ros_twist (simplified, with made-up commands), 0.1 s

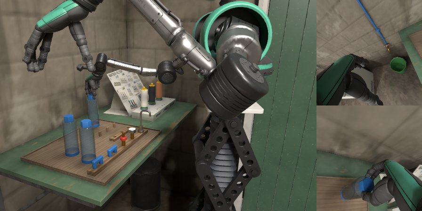R 623 -292 194, 1 0 -100, 68 -73 0, 32, tips 15 22 124, 24 69 126, 6 69 125, -10 40 61, -21 40 56. L 418 426 462, 0 0 -100, -100 0 0, 96, tips 15 12 123, 21 -106 124, 4 -106 125, -13 -107 122, -28 -104 102. Base. Camera 173 944 542, 7 -95 -30, -100 -8 1

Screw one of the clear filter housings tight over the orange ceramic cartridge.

right_twist: {linear: {x: -0.074, y: -0.120, z: 0.107}, angular: {x: 0.00, y: -0.01, z: 0.16}}
right_gripper: {position: 0.017}
right_thumb: {thumb_x: 0.000, thumb_y: 0.000, thumb_z: 0.000}
right_index: {index_x: 0.000, index_y: 0.000, index_z: 0.000}
right_middle: {middle_x: 0.000, middle_y: 0.000, middle_z: 0.000}
right_ring: {ring_x: 0.000, ring_y: 0.000, ring_z: 0.000}
right_little: {little_x: -0.007, little_y: -0.003, little_z: -0.009}
left_twist: {linear: {x: 0.000, y: 0.000, z: 0.000}, angular: {x: 0.00, y: 0.00, z: 0.00}}
left_gripper: {position: 0.096}
left_thumb: {thumb_x: 0.000, thumb_y: 0.000, thumb_z: 0.000}
left_index: {index_x: 0.000, index_y: 0.000, index_z: 0.000}
left_middle: {middle_x: 0.000, middle_y: 0.000, middle_z: 0.000}
left_ring: {ring_x: 0.000, ring_y: 0.000, ring_z: 0.000}
left_little: {little_x: 0.000, little_y: 0.000, little_z: 0.000}
cmd_vel: {linear: {x: 0.000, y: 0.000}, angular: {z: 0.00}}
